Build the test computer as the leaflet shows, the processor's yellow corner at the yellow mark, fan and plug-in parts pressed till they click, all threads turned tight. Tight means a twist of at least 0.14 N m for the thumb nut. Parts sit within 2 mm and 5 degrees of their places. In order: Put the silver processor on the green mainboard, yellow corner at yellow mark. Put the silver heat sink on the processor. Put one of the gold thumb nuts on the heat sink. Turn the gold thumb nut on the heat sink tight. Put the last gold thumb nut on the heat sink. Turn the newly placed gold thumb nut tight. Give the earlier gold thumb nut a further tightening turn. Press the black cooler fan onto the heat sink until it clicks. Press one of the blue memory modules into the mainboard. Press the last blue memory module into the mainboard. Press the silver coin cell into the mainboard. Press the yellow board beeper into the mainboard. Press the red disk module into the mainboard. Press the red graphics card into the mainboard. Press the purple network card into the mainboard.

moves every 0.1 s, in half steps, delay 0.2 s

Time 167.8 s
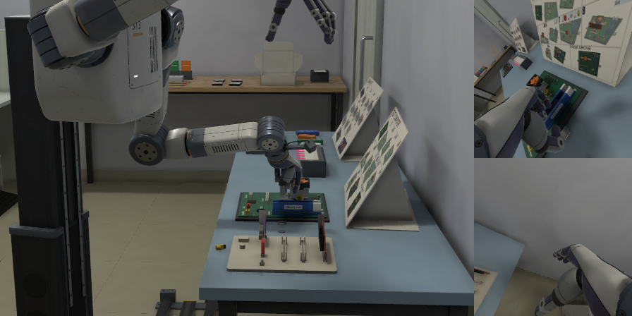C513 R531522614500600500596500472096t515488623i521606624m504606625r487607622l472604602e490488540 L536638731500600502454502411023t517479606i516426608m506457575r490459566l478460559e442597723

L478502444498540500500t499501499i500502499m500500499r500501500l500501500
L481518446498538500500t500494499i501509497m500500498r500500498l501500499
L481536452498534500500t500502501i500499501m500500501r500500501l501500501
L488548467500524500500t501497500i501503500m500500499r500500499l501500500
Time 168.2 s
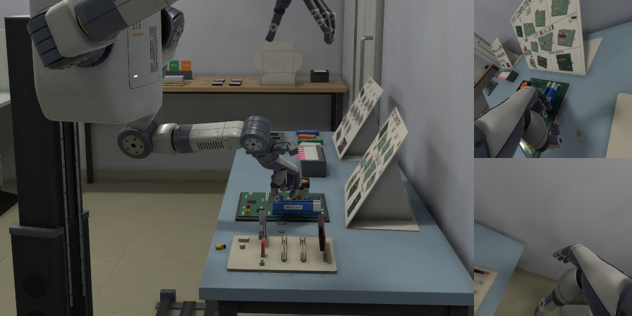C513 R531522614500600500596500472096t515488623i521606624m504606625r487607622l472604602e490488540 L532637719500600501432501427016t516475605i517431606m506457573r490460565l478461559e435594728

L494550485500512500500t500502501i499495502m500500502r500500501l500500501
L499534494i499497501m500500501
hold
Lt500501500
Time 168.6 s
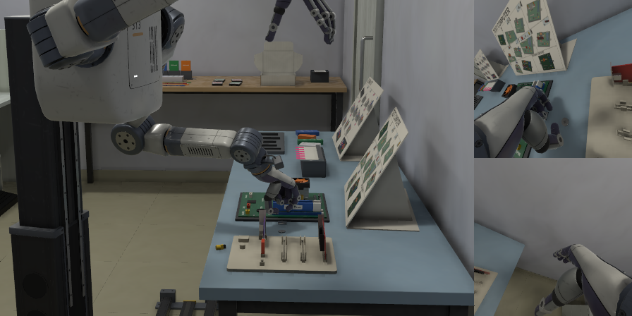C513 R531522614500600500596500472096t515488623i521606624m504606625r487607622l472604602e490488540 L529645713500600501420500440015t517475606i518433607m506457573r490460565l479461559e431592729

hold
hold
L500516500
L502534500
L502544498e505504495
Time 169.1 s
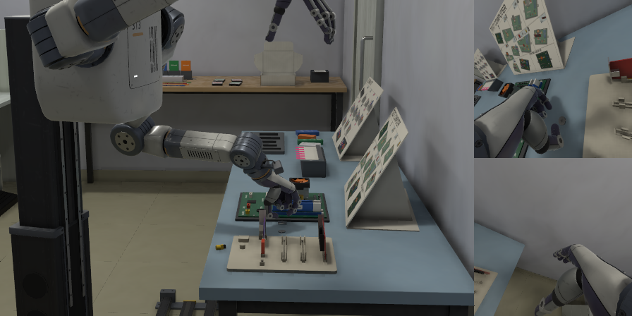C513 R531522614500600500596500472096t515488623i521606624m504606625r487607622l472604602e490488540 L529647712500600500420500440018t517476606i517430608m506457574r490460566l479461559e431592728

L502540498
L500532500
L498526500
L500514500
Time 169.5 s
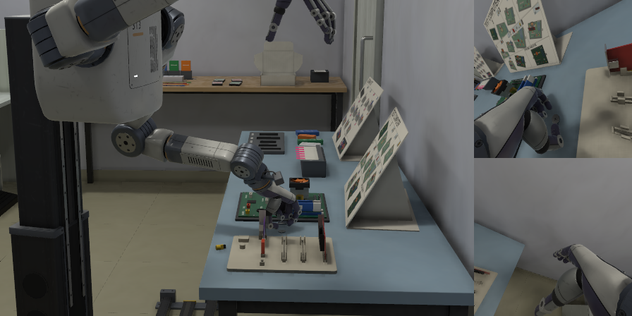C513 R532522614500600500596500472096t515488623i521606624m504606625r487607622l472604602e490488540 L530654712500600500420500440018t517476606i517430608m506457574r490460566l479461559e432593727

L500506500
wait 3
L500502500
L500504500
hold
Lt501495500i501505500
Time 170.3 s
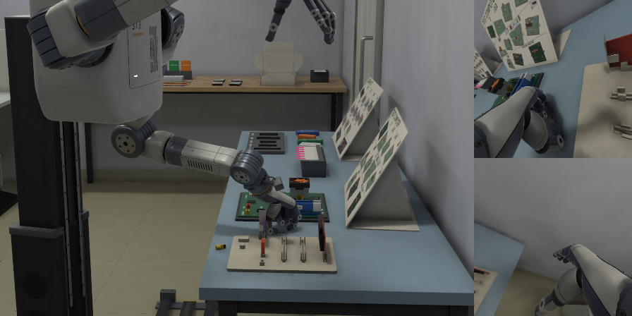C513 R531522614500600500596500472096t515488623i521606624m504606625r487607622l472604602e490488540 L530657712500600500420500440018t517476606i517430608m506457574r490460566l479461559e432594726

hold
hold
Li500504500
L500504500i500504501
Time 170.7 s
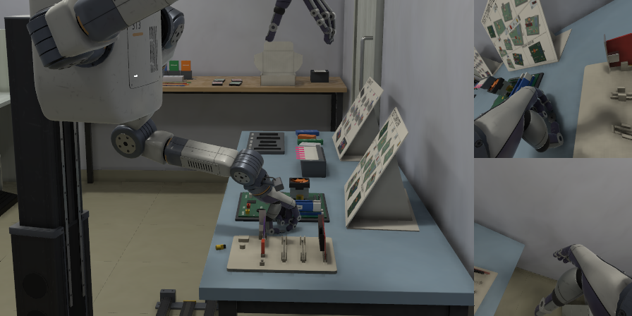C513 R531522614500600500596500472096t515488623i521606624m504606625r487607622l472604602e490488540 L530657712500600500420501440012t517473606i518434607m506457574r490460566l479461559e432594726

Lt500503501i500504501
L500502500i501504501
Lt500503500i501504500
Li501505500
Li500505500
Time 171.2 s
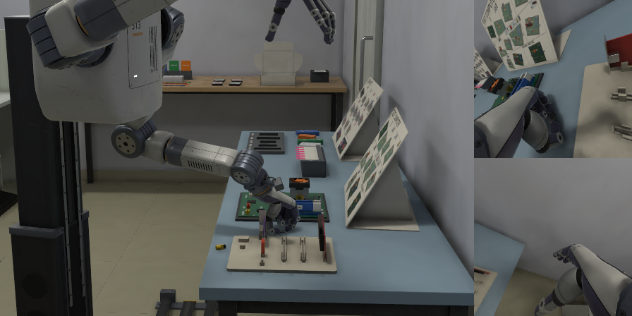C513 R531522614500600500596500472096t515488623i521606624m504606625r487607622l472604602e490488540 L530657712501600500420501440010t517473606i518438608m506457574r490460566l479461559e432594726

hold
Li500504500
Lt500499500i500500501
Lt500497499i500502499m500500499r500500499l500500499
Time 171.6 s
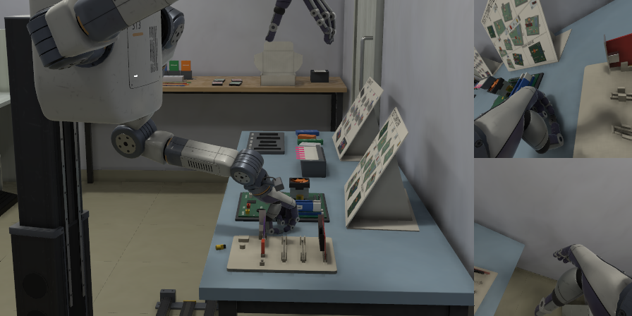C513 R531522614500600500596500472096t515488623i521606624m504606625r487607622l472604602e490488540 L530657712501600500420501440010t517475606i519443607m506457574r490460566l479461559e432594726

Lt500495499i501503498m500500497r500500497l500500497
L498502500
Lm500500497r500500497
Lm500500497r500500497l501499498
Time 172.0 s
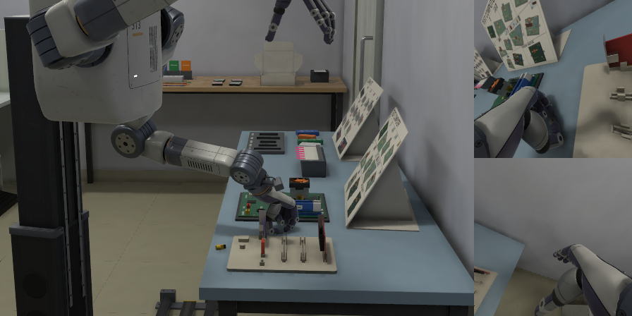C513 R531522614500600500596500472096t515488623i521606624m504606625r487607622l472604602e490488540 L529657712501600500420501440008t517473607i519442608m506457572r490460564l479461558e432594726

Lm500500497l501499498
Lm500500497r500500497l501499498
Lm500500497l500500498
L500500502
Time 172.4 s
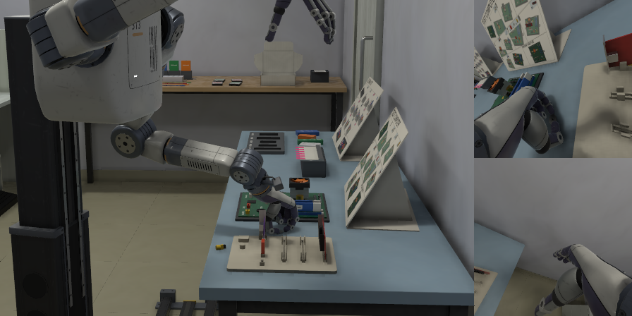C513 R531522614500600500596500472096t515488623i521606624m504606625r487607622l472604602e490488540 L529657712500600500420500440008t518472607i519442608m506457569r491460561l479460555e432594726

L499480508m500499498r499499498l500499498
L495458521
L486444548
L478450574
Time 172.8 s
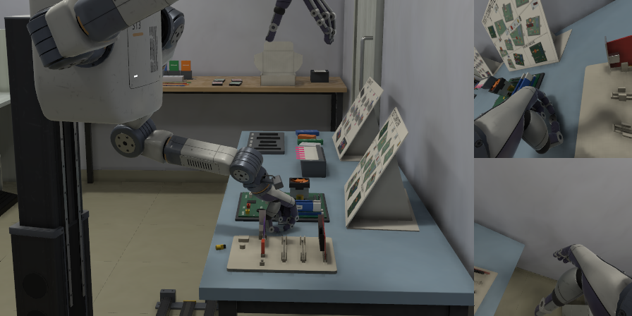C513 R532522614500600500596500472096t515488623i521606624m504606625r487607622l472604602e490488540 L529655713500600500420500440008t518472607i519442608m506456566r490459558l479459553e432593727

L470460593m500500499r500498500
L467468599e462436566
L465470604
L469474601
